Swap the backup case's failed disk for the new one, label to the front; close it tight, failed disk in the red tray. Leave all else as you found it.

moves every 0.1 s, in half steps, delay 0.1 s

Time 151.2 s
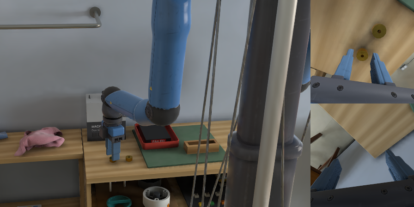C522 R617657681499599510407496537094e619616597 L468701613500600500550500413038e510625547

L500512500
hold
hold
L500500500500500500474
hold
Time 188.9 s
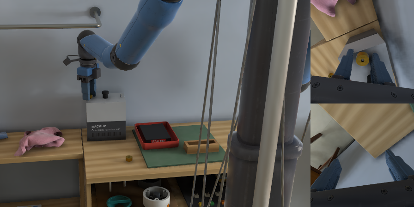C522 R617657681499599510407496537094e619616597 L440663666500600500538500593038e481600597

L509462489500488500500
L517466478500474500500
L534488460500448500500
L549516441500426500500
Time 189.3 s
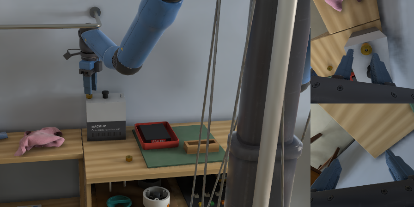C522 R617657681500599510407496537094e619616597 L443656662500600500523500597038e482603594

L558528429500416500500
L560530426498410499500
L561530424498408499500
L561532424500408500500
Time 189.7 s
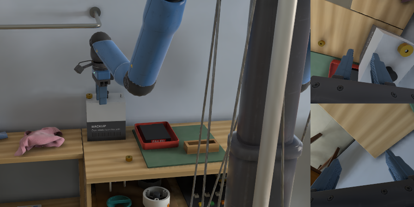C522 R617657681499599510407496537094e619616597 L456662647500600500459500591038e492615579

L560532426500408500500
L560530426498408499500
L560532426498408499500
L559536428500410500500
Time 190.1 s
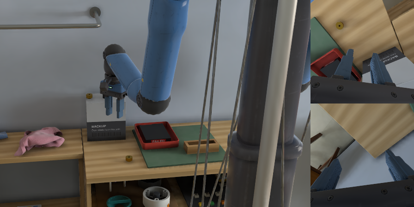C522 R617657681499599510407496537094e619616597 L470668630500600500409500542038e503622561

L552550435500420500500
L542568446500434500500
L528580463501454498500
L517586478501472498500
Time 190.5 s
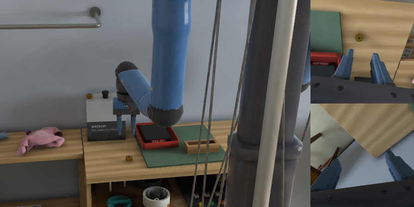C522 R617657681499599510407496537094e619616597 L480681617499600500401499487038e512625545

L510568490500486500500
L504544497500494500500
L500520500
hold
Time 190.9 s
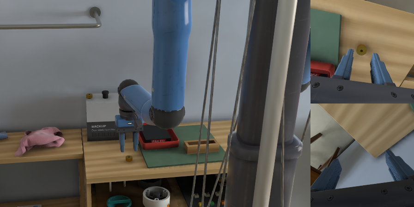C522 R617657681500599510407496537094e619616597 L482695615500600500403500477038e513625542

hold
hold
L500500500
L500506500500504500500
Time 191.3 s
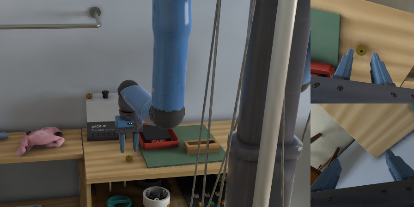C522 R617657681499599510407496537094e619616597 L482695615500600500403500477038e513625542

L502516501500508500500
L502526501500508500500
L501534498500506500500
L500534500
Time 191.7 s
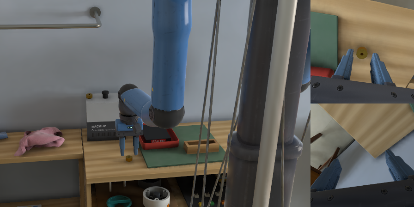C522 R617657681499599510407496537094e619616597 L482699615500600500402500482038e513625542

L500528500
L500520500
hold
hold
